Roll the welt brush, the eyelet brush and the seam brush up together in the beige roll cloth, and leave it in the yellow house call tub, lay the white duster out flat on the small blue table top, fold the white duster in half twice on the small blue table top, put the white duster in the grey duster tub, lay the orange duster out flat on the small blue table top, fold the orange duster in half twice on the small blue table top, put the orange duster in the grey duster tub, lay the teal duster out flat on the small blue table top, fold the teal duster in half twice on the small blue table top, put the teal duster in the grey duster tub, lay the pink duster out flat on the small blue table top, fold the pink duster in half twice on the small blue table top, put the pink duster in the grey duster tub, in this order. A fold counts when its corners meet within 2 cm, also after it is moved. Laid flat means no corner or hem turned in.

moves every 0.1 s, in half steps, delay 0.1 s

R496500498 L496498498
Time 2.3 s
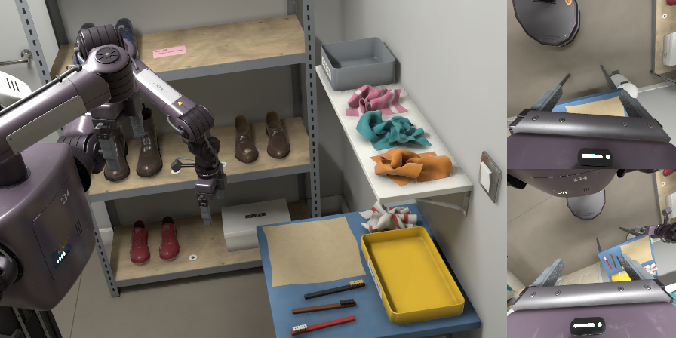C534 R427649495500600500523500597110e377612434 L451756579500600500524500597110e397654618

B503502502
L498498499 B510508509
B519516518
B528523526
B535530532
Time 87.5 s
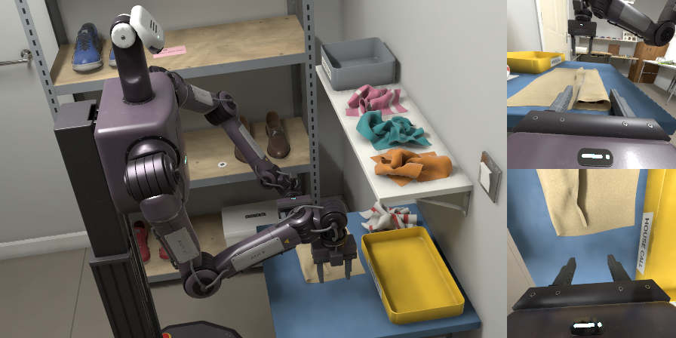C534 R529787536500600500600500509060e444756517 L511795600510500401401501490066e452728677

L496502500500500502496
hold
L496502498500500502494
hold
L496502500500500504497
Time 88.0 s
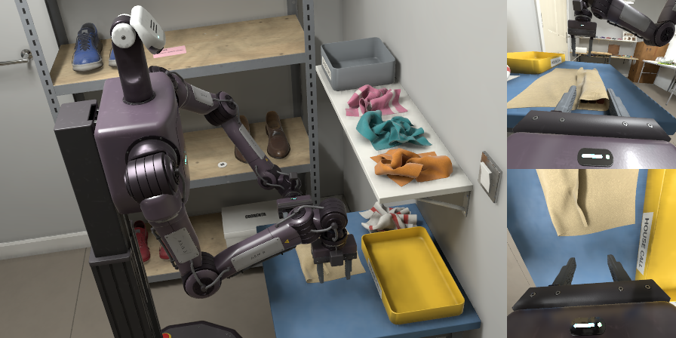C534 R529787536500600500600500509060e444756517 L511795600510500401401501490056e452729677

hold
hold
L496502500502500502494
hold
L496502500500500502500
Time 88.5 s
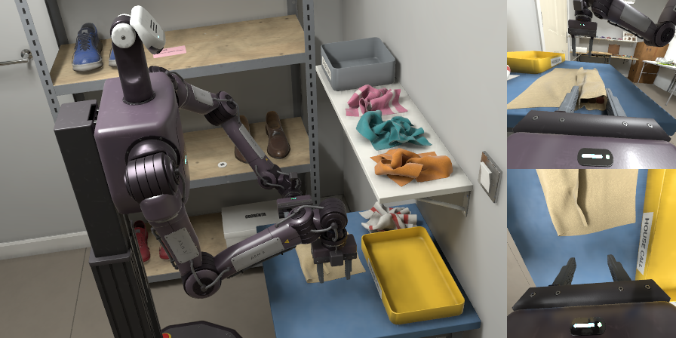C534 R529787536500600500600500509060e444756517 L511795600510500401401501490048e452728677

L496502500500500502494
hold
L496502500500500502494
hold
hold
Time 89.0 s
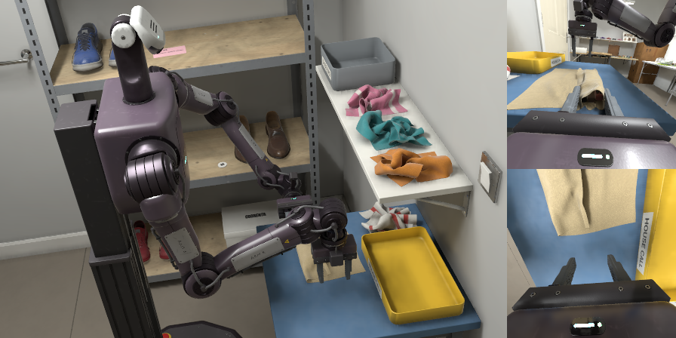C534 R529787536500600500600500509060e444756517 L511795600510499401401501490042e452729677

hold
L496504500502500502494
hold
hold
hold
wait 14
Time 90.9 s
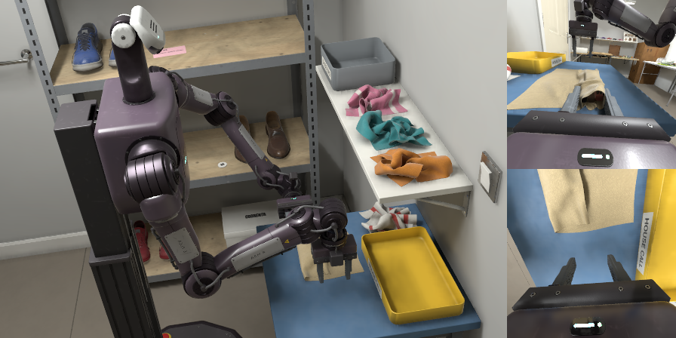C534 R529787536500600500600500509060e444756517 L511795600511499401401501489042e452729677

hold
hold
hold
hold
hold
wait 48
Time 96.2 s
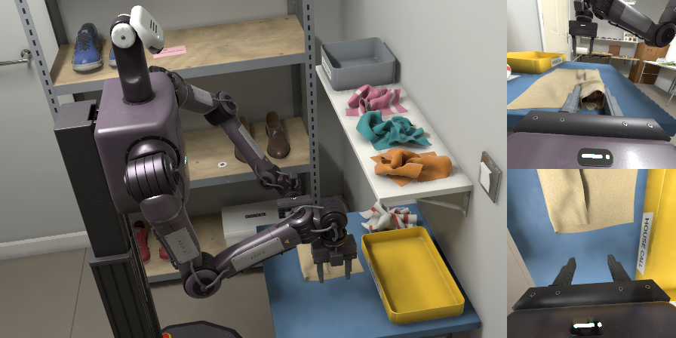C534 R529787536500600500600500509060e444756517 L511795600511499401401501489042e452729677

L496500500501502508500
L496496500500504514500
L498494500500504520500
L500492500499502524500
L500490498496500530500
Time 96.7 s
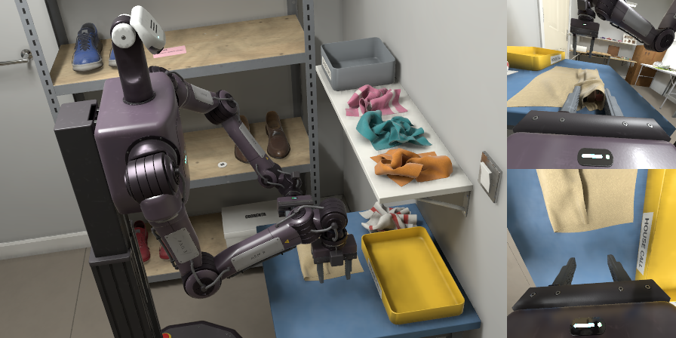C534 R529787536500600500600500509060e444756517 L511794600510501400401489490042e452727679

L502488498496500534500
L502488500496502534500
L502490500496502534500
L502490498496500532500
L502490498498500532500
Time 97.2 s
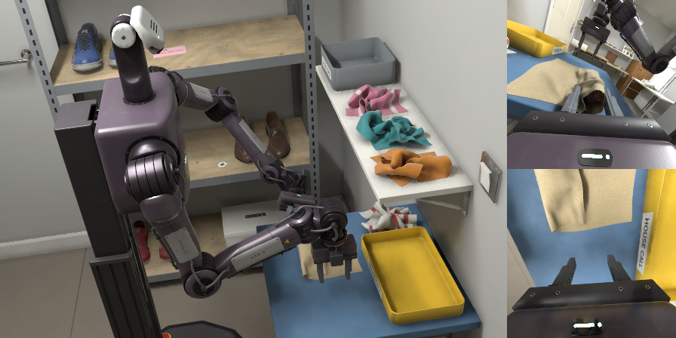C534 R529787536500600500600500509060e444756517 L512792601509500400409459491042e452726680

L502490500496500534500
L502490500496500534500
L502490498496500534500
L504492498496500532500
L502492500496500532500
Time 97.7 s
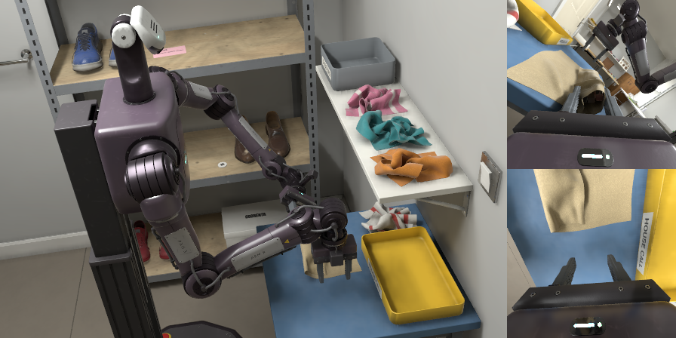C534 R529787536500600500600500509060e444756517 L513790601509501400427432493042e451725682

L502492500496500534500
L502494498496500534500
L502494498496500532500
L502496498496500532500
L502496498496500534504
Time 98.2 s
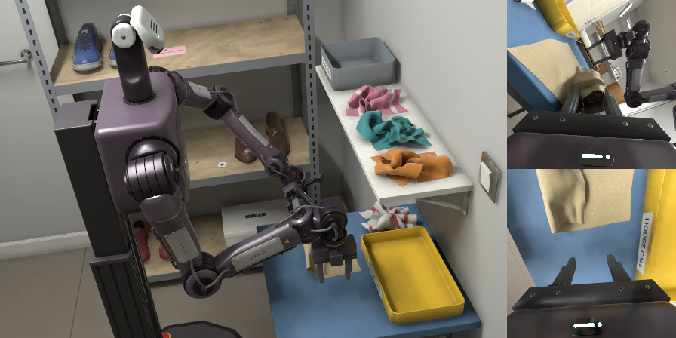C534 R529787536500600500600500509060e444756517 L515789601510501400452412495041e450725682

L502496498496502534500
L502496500494500534500
L502496500494500534500
L502498498496500534500
L502498498496500532500
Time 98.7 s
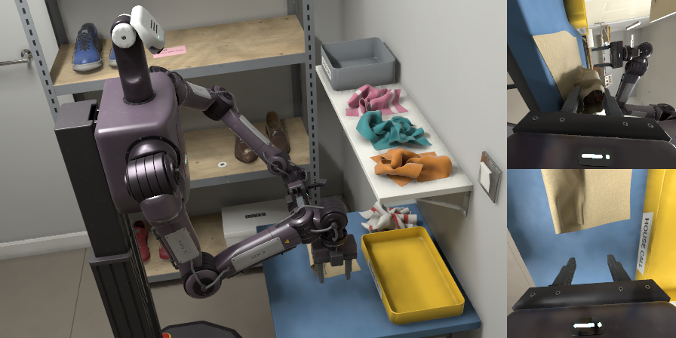C534 R529787536500600500600500509060e444756517 L516788601509501400483402498041e450726682

L502498500494500532500
L502498500494500534500
L502496498494500534500
L502496498494500534500
L504496500494500534500
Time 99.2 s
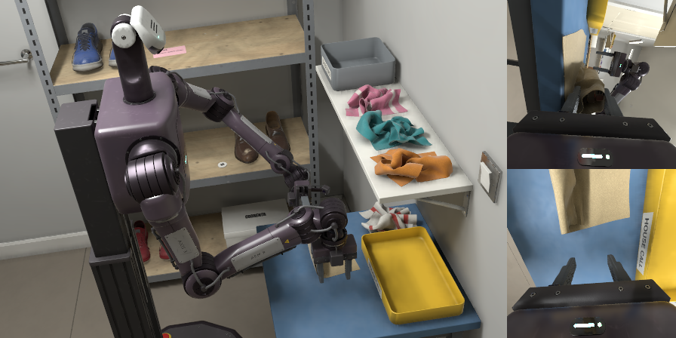C534 R529787536500600500600500509060e444756517 L517788601509500400515401501041e450727680

L504496500496500534500
L502498498496500532500
L502498498496500532500
L502500498496498534500
L502500500496498534500
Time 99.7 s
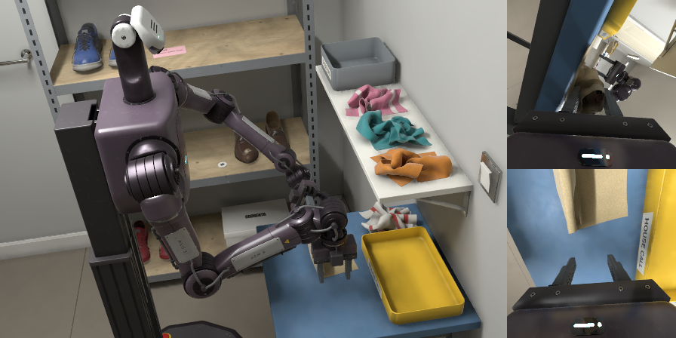C534 R529787536500600500600500509060e444756517 L518788601509500400546411504041e450728679

L502500500496500532500
L504500500496500532500
L504500498496498534500
L502504498496498534500
L500504498496500534500
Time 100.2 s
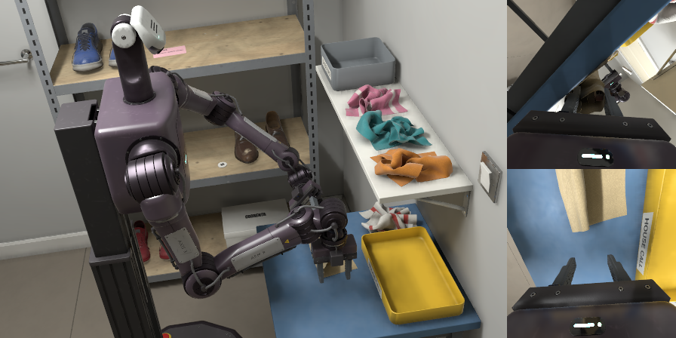C534 R529787536500600500600500509060e444756517 L520789601510501400572430506041e451729677

L502502500496500532500
L504504500496500532500
L502506498496500534500
L502504498496498534500
L502504500496498532500
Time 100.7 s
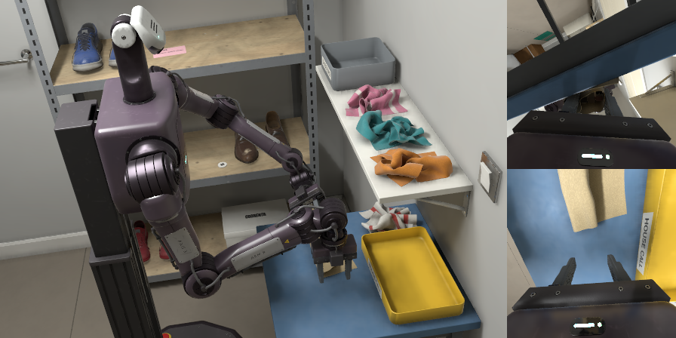C534 R529787536500600500600500509060e444756517 L521791602509500400590457508041e453731674

L502506498496500532500
L502508498496500534500
L502508498498500534500
L502506500498500530500
L502504500497498524500
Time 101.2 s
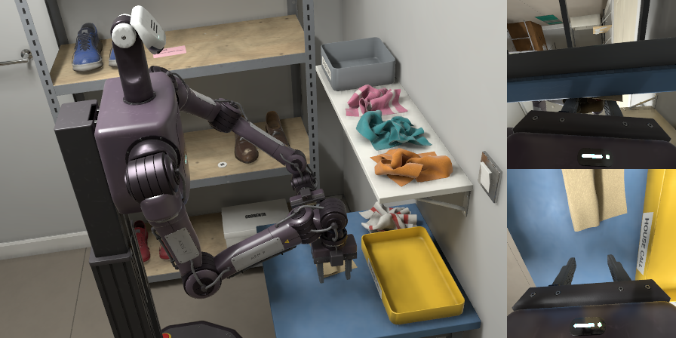C534 R529787536500600500600500509060e444756517 L522793602509501400599487509041e456732670

L500504498498498518500
L500502500498500514500
hold
hold
hold
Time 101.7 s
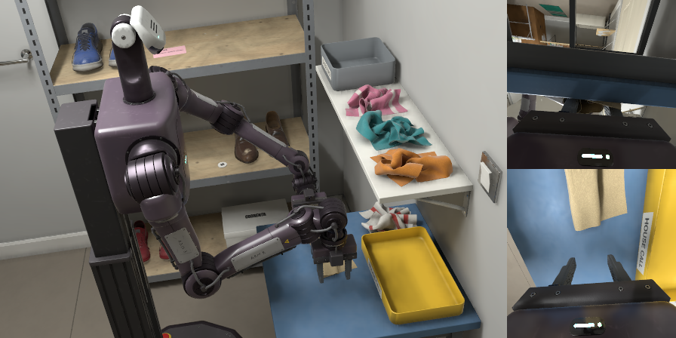C534 R529787536500600500600500509060e444756517 L523794602509500400600500509041e458732668

hold
hold
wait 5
L496496500499498506500
L496492498499498512500
L496490498498498516500
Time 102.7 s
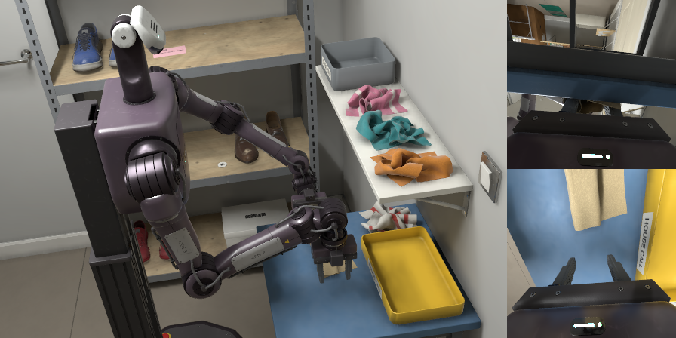C534 R529787536500600500600500509060e444756517 L522794602510500400599503510041e457732669

L496490500497500522500
L496490500497500528500
L498488498496500532500
L496488498496500534500
L496488500496498534500
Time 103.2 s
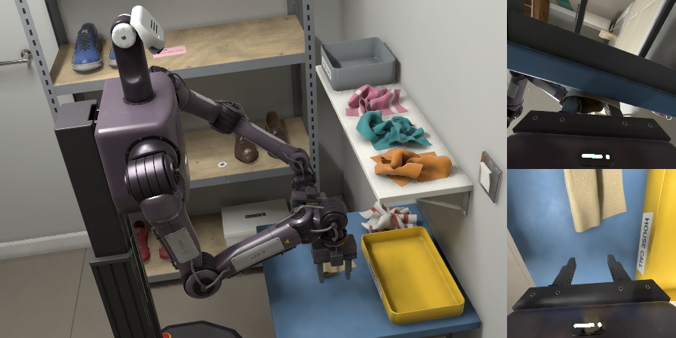C534 R529787536500600500600500509060e444756517 L522792602510500400596528509041e456732669

L494488499496498534500
L494488499496500534500
L496490498498500534500
L496490498498500534500
L496492498496500534500
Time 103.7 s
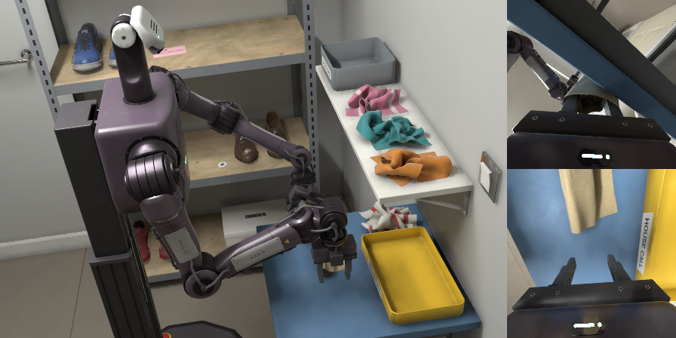C534 R529787536500600500600500509060e444756517 L521789602510501401581557509041e455733669

L496492500496498534500
L496492500496498534500
L494492497496500532500
L496492498498500532500
L496494498498500534500
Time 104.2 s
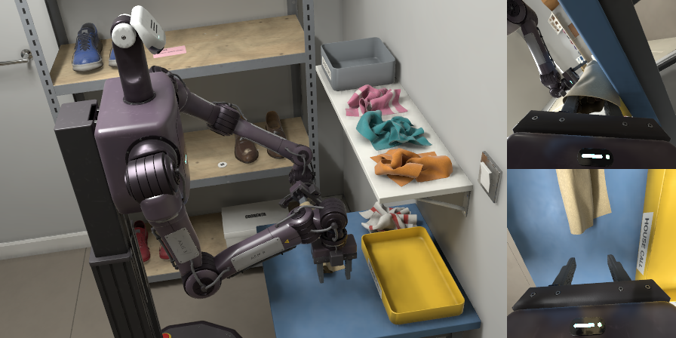C534 R529787536500600500600500509060e444756517 L521788602510500401559580506041e455734668

L494496497496500534500
L494496497496500534500e504500498
L494496499496500534500
L494496499496500532500
L494496497496500534500e502498498
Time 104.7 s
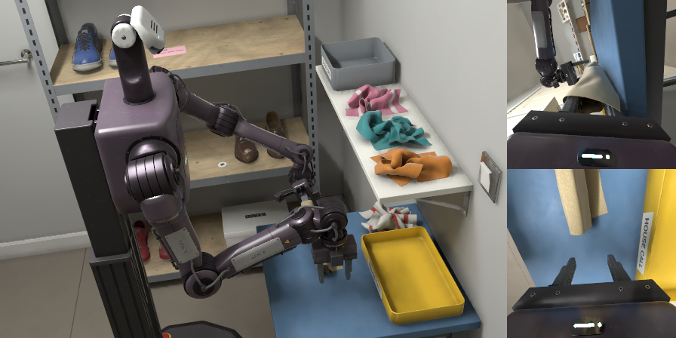C534 R529787536500600500600500509060e444756517 L520787602510500401530595504041e454735668

L496498498496500534500
L496498500496500532500e504498498
L496498498496500532500
L494498499496500534500e500500500
L494496497496500534500
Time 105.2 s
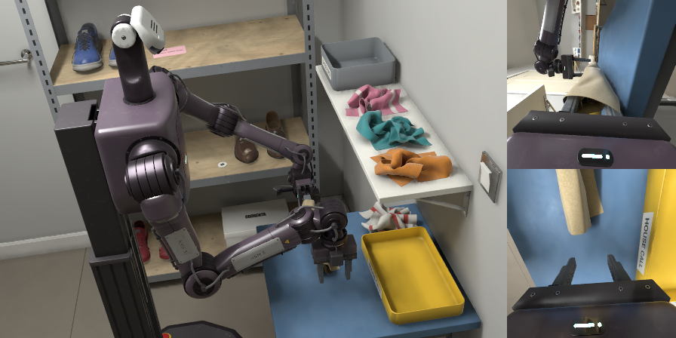C534 R529787536500600500600500509060e444756517 L520788601510500401499600500041e454735668

L494496497498500534500
L496496498498500534500e502498500
L496496500496500534500
L496498500496500534500e504498498
L494498497498500534500
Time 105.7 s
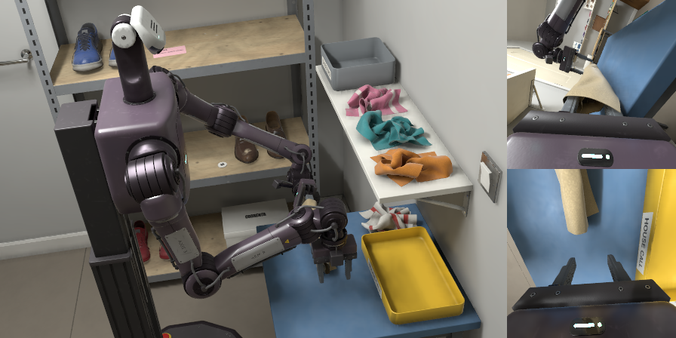C534 R529787536500600500600500509060e444756517 L519787602511500401467594496041e453735668

L494500497498500534500e502498502
L494500497496500534500
L494500497496502532500
L494502497498502534500e508498497
L496502498498500534500
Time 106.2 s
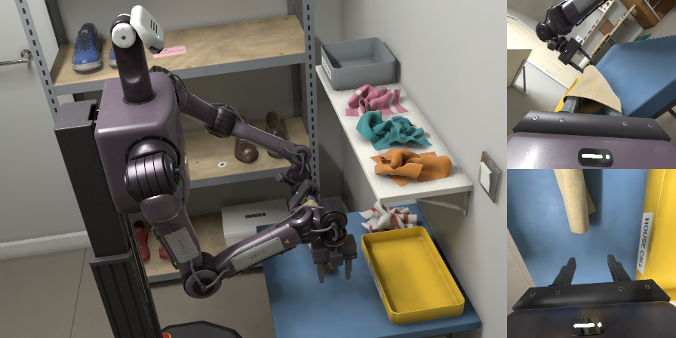C534 R529787536500600500600500509060e444756517 L519788601510500401439579494041e453736668

L494502499498500534500e504498496
L494502497496502534500
L494504497496502532500e510494497
L496504498498500534500
L494504499498500534500
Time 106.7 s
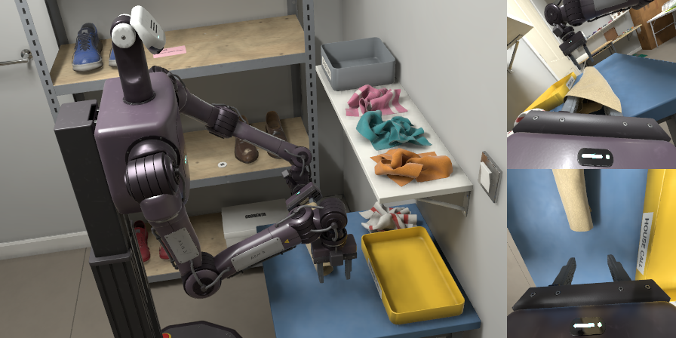C534 R529787536500600500600500509060e444756517 L518790601510500401417555492041e453736668

L494504497496502534500
L494506497496502534500
L494506497498502534500e509494493
L494506497498502534500
L492506499496500532500
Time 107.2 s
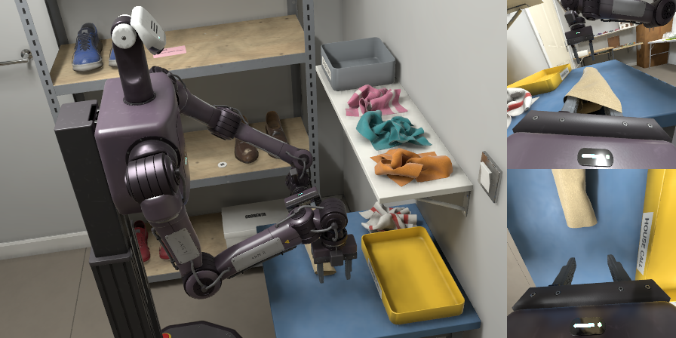C534 R529787536500600500600500509060e444756517 L518792601510501400404525491041e456736665

L494504497496500530500
L494504497497502526500
L495500495498502520500
L494500497498502514500
hold
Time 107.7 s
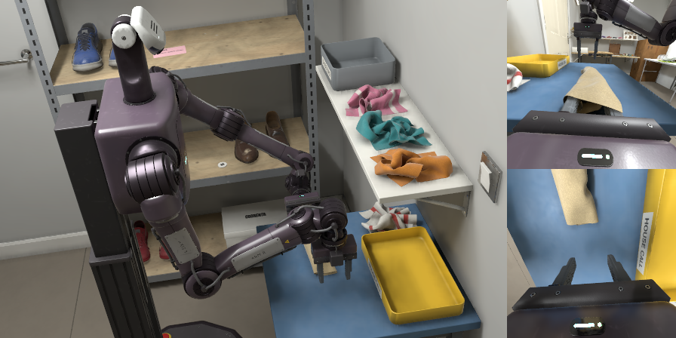C534 R529787536500600500600500509060e444756517 L517794601510501401401501490041e459735662

hold
hold
hold
hold
L493492495
hold
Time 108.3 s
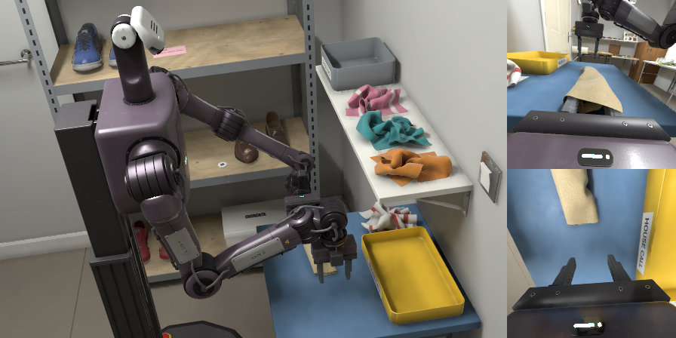C534 R529787536500600500600500509060e444756517 L517794601510501401401500490041e458736662

L492494497
hold
hold
hold
hold
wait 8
